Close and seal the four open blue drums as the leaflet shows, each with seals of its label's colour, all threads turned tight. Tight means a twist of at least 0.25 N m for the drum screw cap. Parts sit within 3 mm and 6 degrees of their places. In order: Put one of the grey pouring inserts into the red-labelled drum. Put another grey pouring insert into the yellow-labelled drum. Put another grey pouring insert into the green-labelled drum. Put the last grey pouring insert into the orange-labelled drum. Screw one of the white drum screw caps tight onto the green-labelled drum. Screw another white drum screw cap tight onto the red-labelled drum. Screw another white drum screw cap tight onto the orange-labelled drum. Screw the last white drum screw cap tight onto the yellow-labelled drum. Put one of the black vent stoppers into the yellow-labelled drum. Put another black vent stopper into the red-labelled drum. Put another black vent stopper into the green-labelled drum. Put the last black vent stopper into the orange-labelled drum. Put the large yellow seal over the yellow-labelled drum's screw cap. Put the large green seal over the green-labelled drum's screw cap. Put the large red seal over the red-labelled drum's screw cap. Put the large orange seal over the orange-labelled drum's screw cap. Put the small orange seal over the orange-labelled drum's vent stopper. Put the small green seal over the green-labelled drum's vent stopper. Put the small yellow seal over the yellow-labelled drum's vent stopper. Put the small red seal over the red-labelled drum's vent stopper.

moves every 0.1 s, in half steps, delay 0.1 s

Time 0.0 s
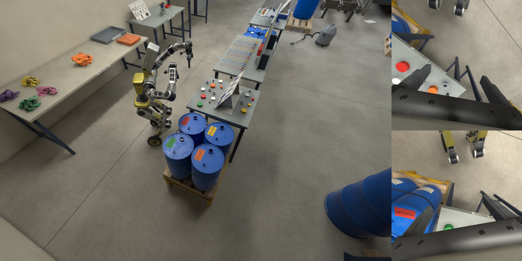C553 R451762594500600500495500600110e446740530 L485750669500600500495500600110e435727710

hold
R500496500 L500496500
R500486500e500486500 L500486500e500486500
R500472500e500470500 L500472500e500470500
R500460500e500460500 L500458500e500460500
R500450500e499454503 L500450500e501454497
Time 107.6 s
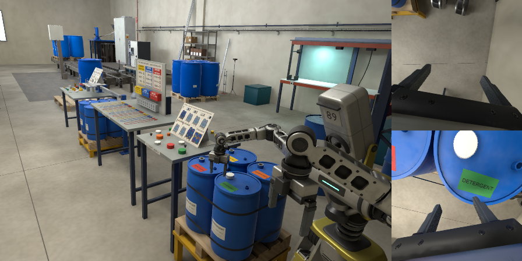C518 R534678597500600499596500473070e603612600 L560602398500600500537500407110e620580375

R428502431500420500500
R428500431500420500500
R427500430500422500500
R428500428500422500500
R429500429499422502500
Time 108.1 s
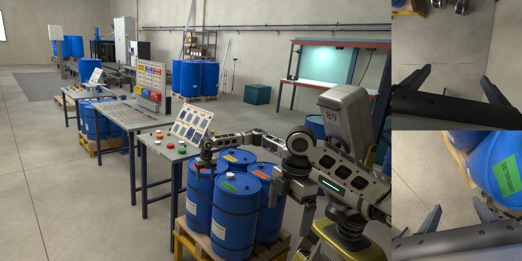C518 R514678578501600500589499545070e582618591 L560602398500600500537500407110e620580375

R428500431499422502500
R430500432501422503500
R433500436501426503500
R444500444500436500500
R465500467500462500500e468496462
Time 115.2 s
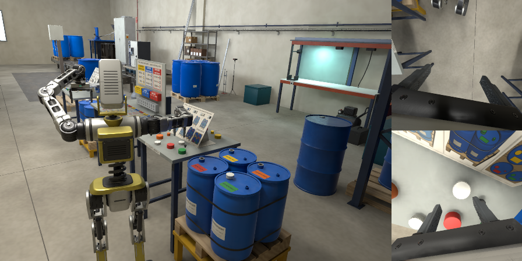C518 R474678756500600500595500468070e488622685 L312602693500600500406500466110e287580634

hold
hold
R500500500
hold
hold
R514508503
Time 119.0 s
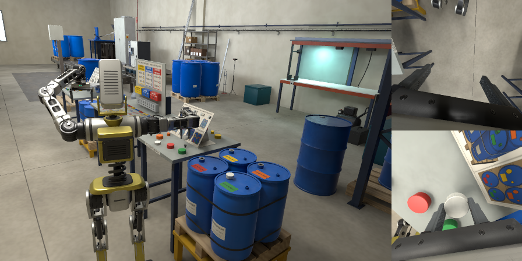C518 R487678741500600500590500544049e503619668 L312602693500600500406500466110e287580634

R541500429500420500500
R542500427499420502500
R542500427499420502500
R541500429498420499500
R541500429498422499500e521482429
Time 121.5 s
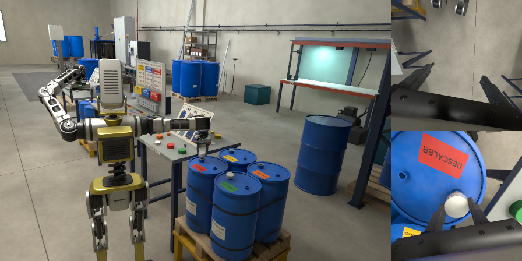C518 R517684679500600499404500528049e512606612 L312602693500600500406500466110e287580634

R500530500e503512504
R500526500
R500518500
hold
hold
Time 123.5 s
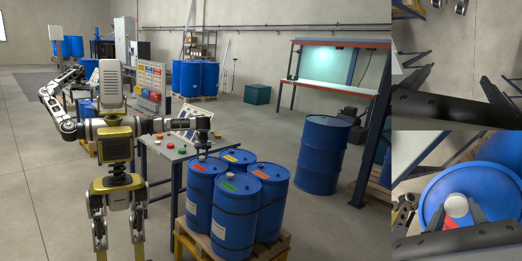C518 R517690679500600500600500499049e512606614 L312602693500600500406500466110e287580634

R499504502500620500500
R501504503500620500500e500498500
R502504501500620500500
R502504501500620500500e501500503
R502504501500620500500
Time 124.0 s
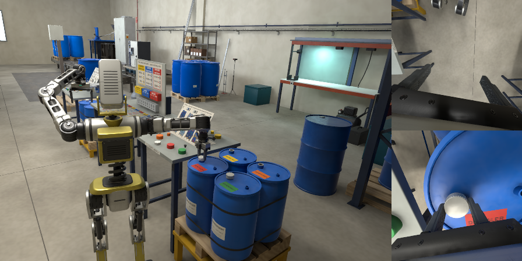C518 R517690679500600500554500416049e512605614 L312602693500600500406500466110e287580634

R502504501500620500500e501502503
R502504501498620499500
R502504501498620499500
R501504498500620500500e500498504
R501504498500620500500
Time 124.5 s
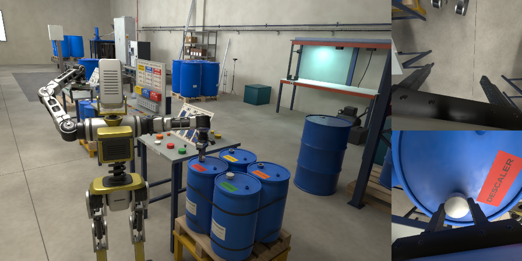C518 R517691679500600500441500419049e512604615 L312602693500600500406500466110e287580634

R501504498498612499500e501502503
R501504498498572499500
R501504498500528500500
hold
hold
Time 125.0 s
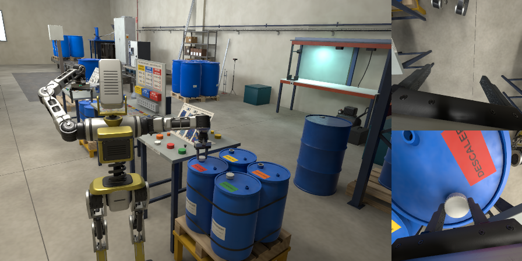C518 R517691679500600500404500471049e512604615 L312602693500600500406500466110e287580634

R501504498500502500515
R501504498500502500513
hold
hold
R500498500500474500500
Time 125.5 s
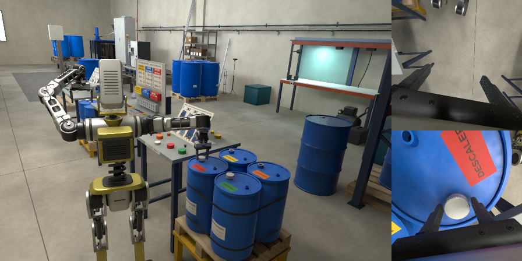C518 R517691679500600500404500472062e512604615 L312602693500600500406500466110e287580634

R500498500500426500500
R500500500500394500500e500504496
R500500500500384500500
R500500500500382500500e500504496
R500500500500382500500
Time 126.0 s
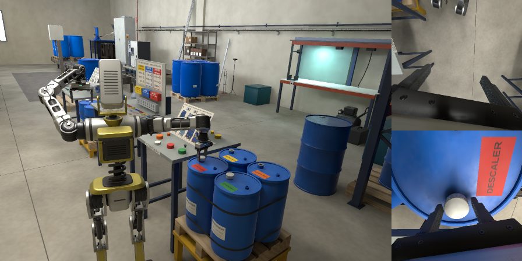C518 R517691679500600500452500412062e512605614 L312602693500600500406500466110e287580634

R500500500500382500500e500502500
R500498500500382500500
R500498500500382500500e500506496
R500500500500382500500
R500500500500380500500e500506496
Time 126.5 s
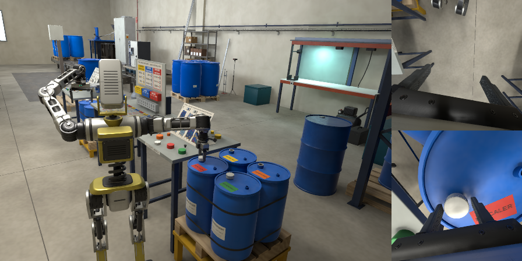C518 R517691679500600500547500412062e512605614 L312602693500600500406500466110e287580634

R500500500500380500500
R500500500500382500500
R499500502500382500500e501506498
R499500502500382500500
R500500500502382501500
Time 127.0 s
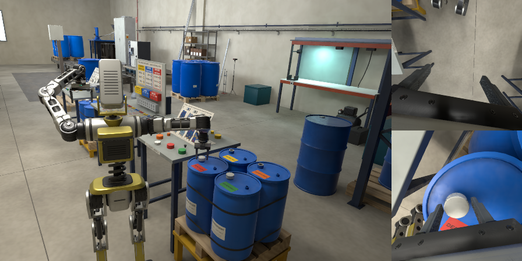C518 R517691679500600500599500513062e512606614 L312602693500600500406500466110e287579634

R500500500502382501500e499502497
R500498500500382500500
R500498500500382500500e500506496
R500500500500382500500
R501500498500382500500e500502500
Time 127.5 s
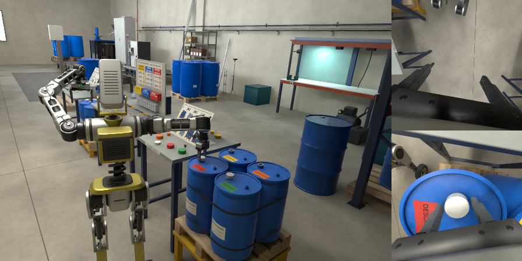C518 R517690679500600500544500590062e512607613 L312602693500600500406500466110e287580634

R500500500500382500500
R500500500500382500500e500502500
R500500500500382500500
R500500500500382500500e500506496
R500498500500382500500
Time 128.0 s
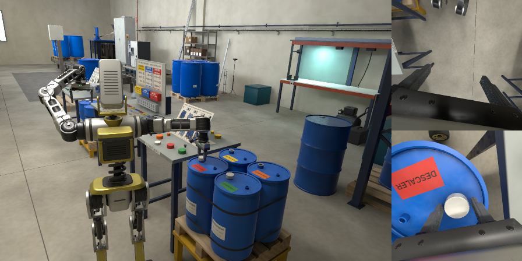C518 R517691679500600500440500580062e512607613 L312602693500600500406500466110e287580634

R500500500500408500500
R500500500500454500500
R500500500498488499460
R500500500498500499460
R500500500500500500460
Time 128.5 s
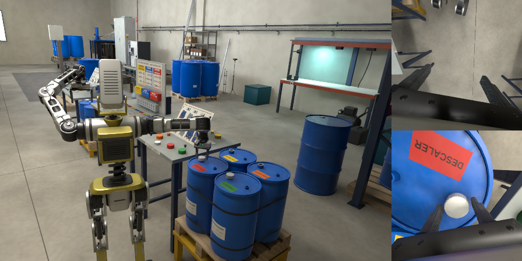C518 R517690679500600500404500528050e512607613 L312602693500600500406500466110e287580634

R500500500500500500490
R500500500500524500490e500506496
R500500500500568500490
R500500500500600500500e500500500
R500500500500610500500
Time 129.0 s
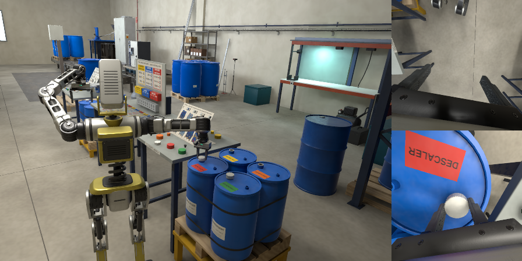C518 R517690679500600499413500549048e512607613 L312602693500600500406500466110e287580634

R500502500500610500500e500498500
R500502500500610500500
R500502500500610500500e500502500
R500502500500610500500
R500502500500610500500e500500500
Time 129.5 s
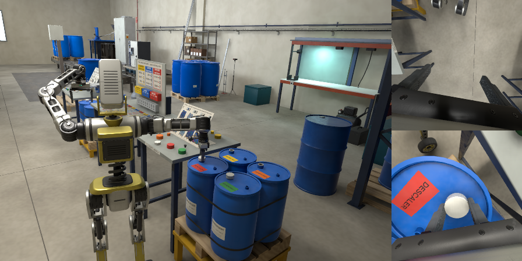C518 R517691679499600500506500600048e512607613 L312602693500600500406500466110e287580634

R500502500500610500500
R501502498500610500500e500500500
R501502498500610500500
R501502498500610500500e500502500
R501502498498610499500
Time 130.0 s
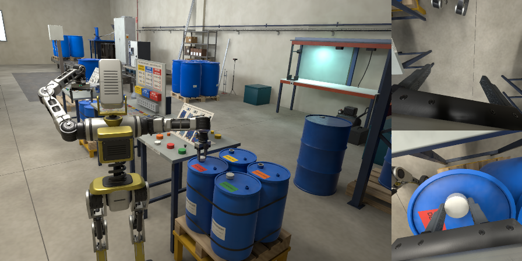C518 R517691679500600501583500556048e512606613 L312602693500600500406500466110e287580634

R501502498500610500500e500500500
R501502498500610500500
R501502498498610499500e500498500
R501502498500610500500
R498502499500610500500e500500500
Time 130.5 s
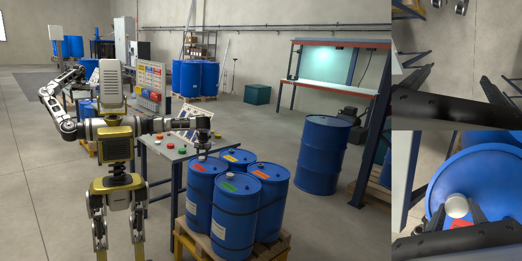C518 R517691679500600501586500449048e512606614 L312602693500600500406500466110e287580634

R498502499500610500500
R498502499500610500500
R498502499500610500500e500498500
R498502499500610500500
R498502499500612500500e500500500
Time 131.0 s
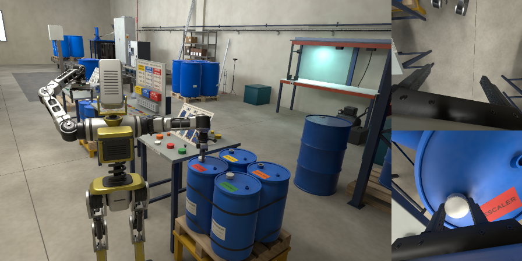C518 R517691679501600500512500401048e512605614 L312602693500600500406500466110e287580634

R498502499500610500500
R500502500500610500500
R500502500500610500500e501500503
R500502500500610500500
R500502500500586500500
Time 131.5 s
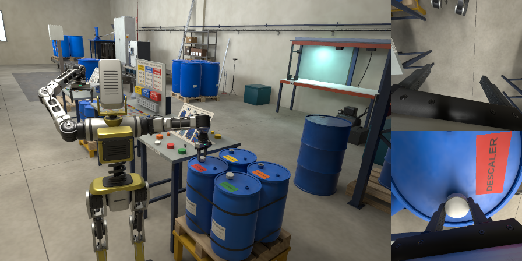C518 R517691679500600499416500446048e512604615 L312602693500600500406500466110e287580634

R500502500500542500500
R500502500500512500500
hold
hold
R500502500500498500514
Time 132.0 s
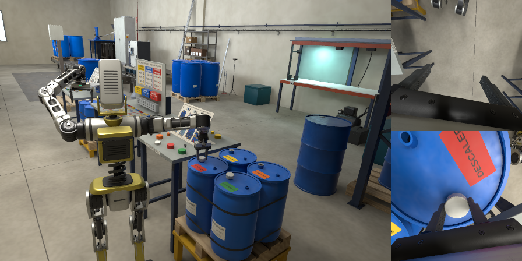C518 R517691679500600499404500473048e512604615 L312602693500600500406500466110e287580634

hold
hold
hold
R500498500500474500500e500506496
R500500500500428500500
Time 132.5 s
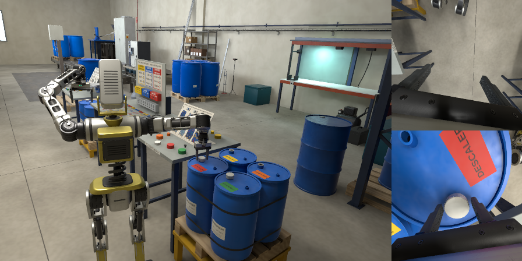C518 R517692679500600499404500471062e512604615 L312602693500600500406500466110e287580634

R500500500500394500500e500504496
R499500502500384500500
R499500502502382501500e500504496
R500500500500382500500
R503500499500382500500e500504500
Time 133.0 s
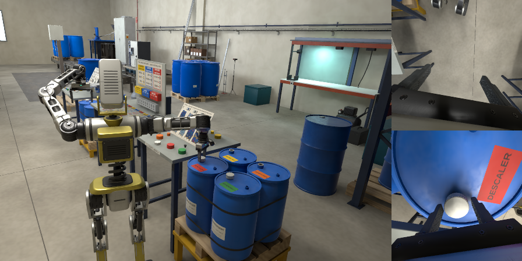C518 R517692679500600500471500404062e512605614 L312602693500600500406500466110e287579634

R500500500500382500500
R500500500500382500500e500506496
R500500500500382500500
R500500500500408500500
R500500500500454500500
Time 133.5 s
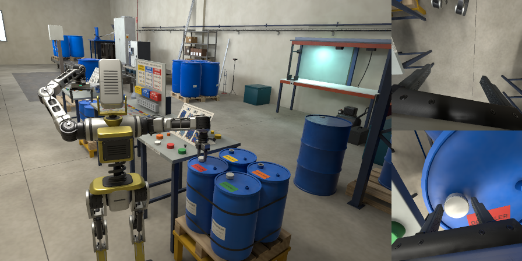C518 R517692679500600500564500423062e512605614 L312602693500600500406500466110e287579634

R499500502500488500460
R500500500500500500460
R500500500500500500460
R500500500500500500490
R500500500500526500490e500506496
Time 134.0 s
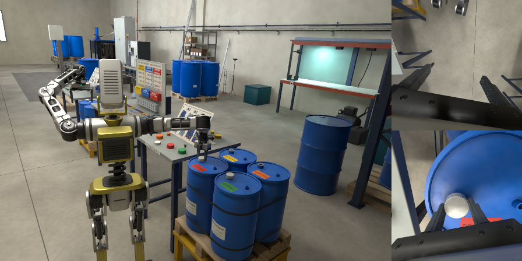C518 R517692679500600500578500438049e512605614 L312602693500600500406500466110e287580634

R500500500500570500490
R500500500500602500500
R500500500500612500500e500498500
R500500500500614500500
R500500500500614500500e500500500
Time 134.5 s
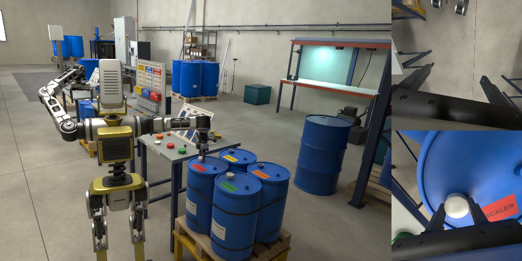C518 R517692679500600500514500401049e512605615 L312602693500600500406500466110e287580634

R500500500500606500500
R500500500500594500500
R501500498501580498500e500502500
R500500500500568500500
R501500498500550500490
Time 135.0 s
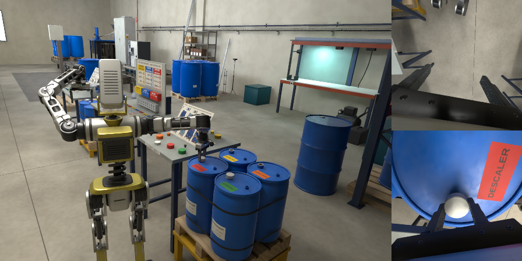C518 R517692679501600500437500423049e512605615 L312602693500600500406500466110e287579634

R501500498500528500490
R501500498500512500490
hold
hold
hold
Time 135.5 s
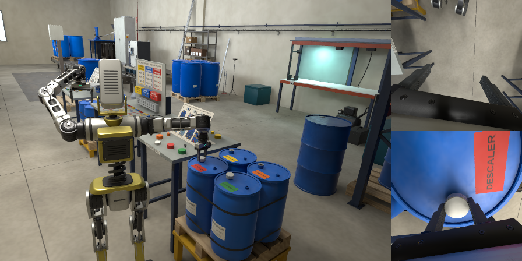C518 R517692679500600500425500434049e512605615 L312602693500600500406500466110e287580634

hold
R500500500500504500521
hold
hold
hold
R500482500500498500500
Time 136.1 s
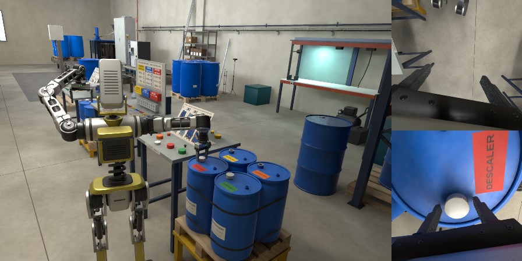C518 R517692679500600500424500435070e512605615 L312602693500600500406500466110e287580634

R500450500500494500500
R509434509500474500500
R521440523500444500500e502506505
R536460538500424500500
R548482549500418500500
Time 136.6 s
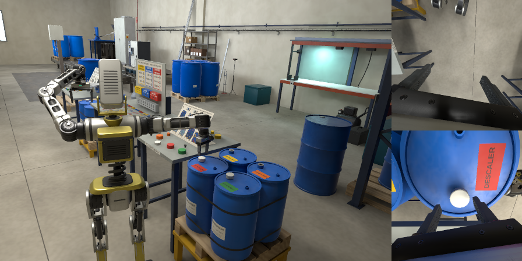C518 R520679682500600500445500416070e512604615 L312602693500600500406500466110e287580634

R552496554498416499500
R554500555500416500500e508524559
R553500552500418500500e505524557
R553500552501420498500e502524558
R540500540501438498500e500516546
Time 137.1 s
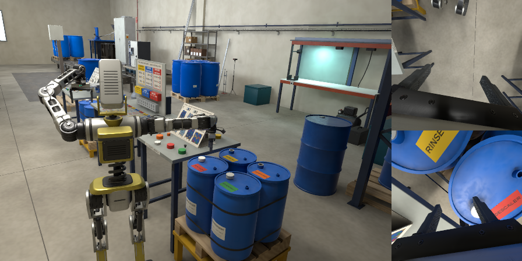C518 R533678695499600500511500401070e514608627 L312602693500600500406500466110e287580634

R519502520501470498500
R505502503501492498500
hold
hold
B499500502
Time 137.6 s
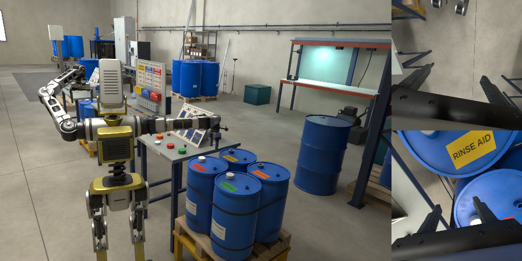C518 R539678700500600500539500408070e514610633 L312602693500600500406500466110e287579634

B497500509
B493500520
R499498502 B489500531
L499500497 B486499540
R499500502 B483499549
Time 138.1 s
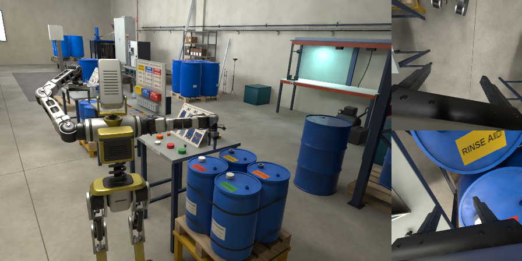C518 R532678707500600501545500411070e512610640 L307602684500600500409500459110e286579621

B480499557
R498500499 L498498499 B477499564
R498498499 B475499570
L499500497 B474498575
B473498578
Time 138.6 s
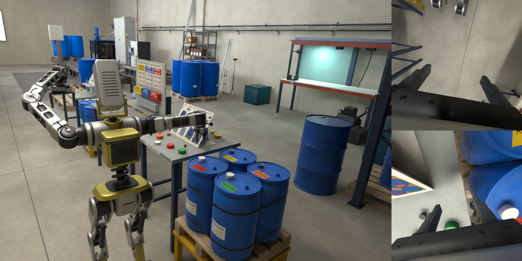C518 R508678726500600501564500423070e504610657 L294602651500600500421500439110e289580583

B472498580
R500500500 B472498581
R500500500500498500500 B472498580
B473498577
R500502500500500500500 B474498574
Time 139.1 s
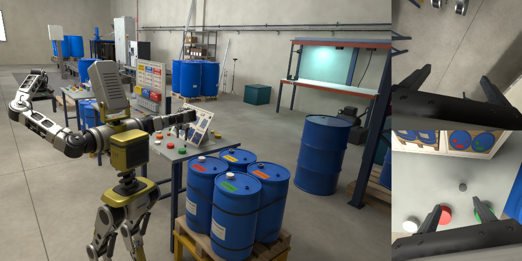C518 R475678741500600500583500444070e491610671 L290602611500600500440500420110e301580548

B476498569
B478498563
B481499555
R502500501 L501500503 B484499547
B487500538
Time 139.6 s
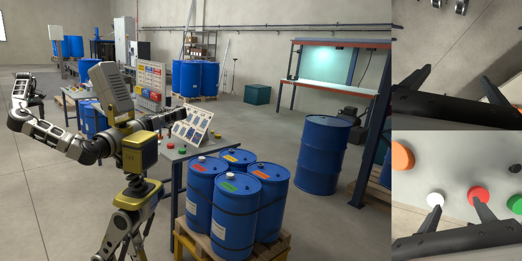C518 R441678746500600500595500468070e474610684 L296602572500600500463500407110e325580512

R502500501 B490500529
L499500502 B494500519
R502500501 L499500502
R502502501 L498500504
hold
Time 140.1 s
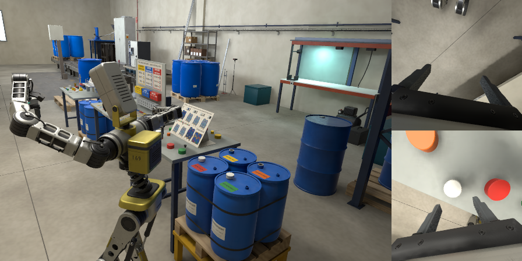C518 R431678746500600501597500475070e469610686 L300602561500600500470500404110e332580505

hold
hold
R498508517500492500500
R496518532500482500500
R496534528500476500500
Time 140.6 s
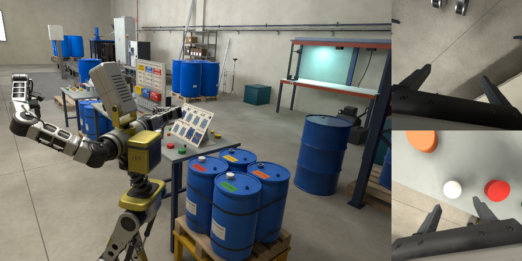C518 R431679748500600500598500479070e466611688 L299602561500600500470500405110e331579506

R499548515500476500500
R501554507500486500500
R499552502
R498538499
R500524500
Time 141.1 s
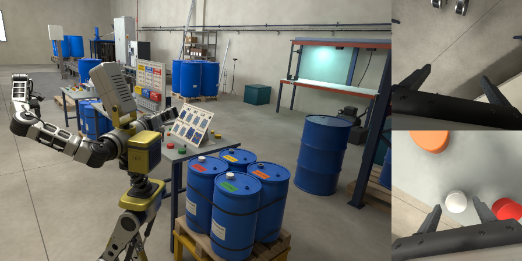C518 R431692751500600500600500492070e461613690 L299602562500600500470500405110e331580506

hold
R500504500
hold
hold
R500498500500500500466
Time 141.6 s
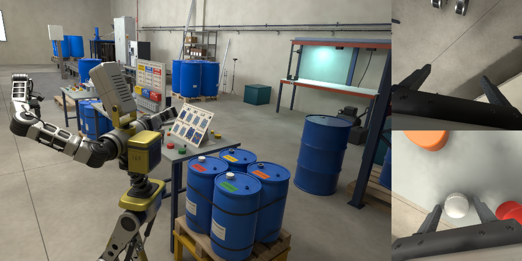C518 R431694751500600500600500492070e461613691 L299602562500600500470500405110e331580506

hold
R500500500
hold
hold
hold
R500468500500496500500
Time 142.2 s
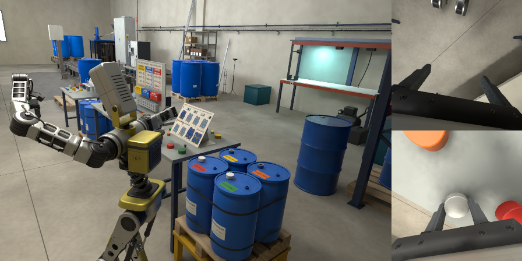C518 R431694751500600500600500492049e461613691 L299602562500600500470500405110e331579506

R500440500500488500500
R500446500500462500500
R500468500500434500500e509502496
R500478500500422500500e510506494
R500480496500420500500
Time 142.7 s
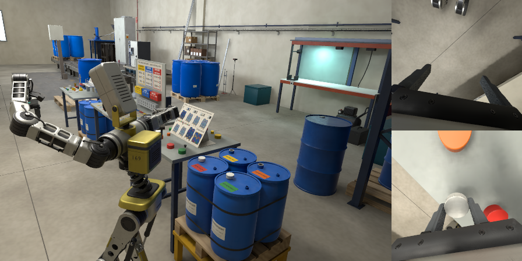C518 R430682751500600500594500534049e464613689 L299602562500600500470500405110e331580506

R501480494500418500500
R500482491500418500500
R502486488500418500500
R504490484500418500500
R503494481498420499500e517504489
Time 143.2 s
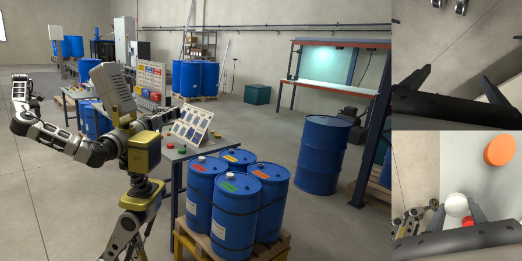C518 R431678748500600500545500590049e468611687 L299602562500600500470500405110e331579506

R502496480498426499500
R500500488499452502500
R502500496500482500500
R500500500
hold
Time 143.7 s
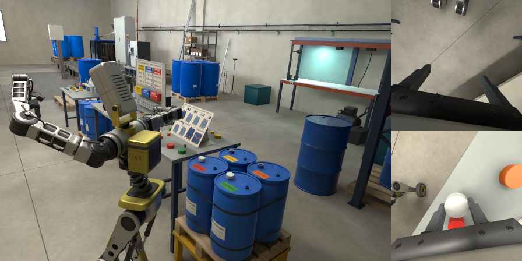C518 R431678746500600500510500600049e470612686 L299602562500600500470500405110e331579506

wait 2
B498500497
B491500488
B481500476
R505500498 B470501464
R507500499 L505498503 B461502452
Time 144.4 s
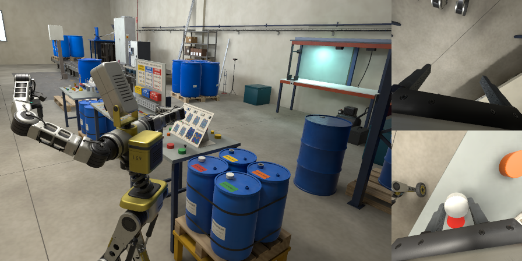C518 R445678744500600500515500599049e484612680 L304602566500600500466500406110e334579509

B453503442
B447503434
R503498499 B442503429
B439504425
B438505423
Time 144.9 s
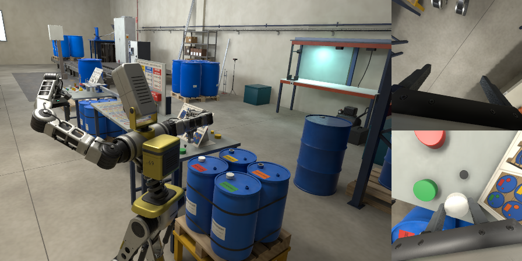C518 R512678722500600500538500593049e537612649 L333602583500600500445500417110e349579522

B438505423
B440504426
L500500500 B444503431
B450503437
B457503446
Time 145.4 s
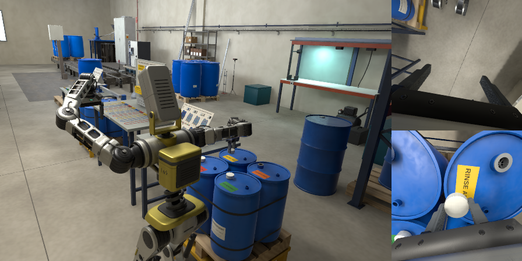C518 R580678679500600500562500579049e583612603 L370602594500600500424500435110e368579530

R497500501 B466502456
L496500500 B475501468
R496500503 B484500480
R496500503
R496500503 L496502500
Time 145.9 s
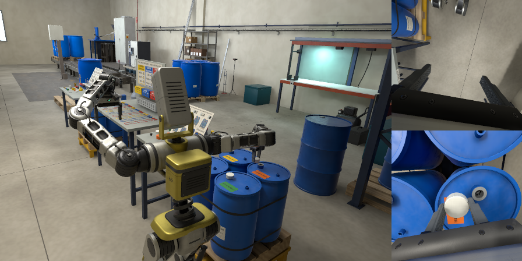C518 R606678652500600500571500570049e597612582 L387602595500600500416500445110e376579532

hold
hold
hold
hold
hold
